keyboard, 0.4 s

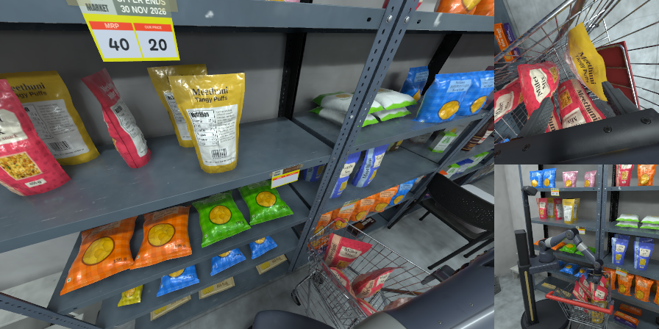R 726 771 193, 0 100 0, 44 0 -90, 80. Base. Head 13 38. Camera 1616, 0 61 79, 100 0 0

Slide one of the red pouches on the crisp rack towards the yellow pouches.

> a14 r73 w6 l1 z16
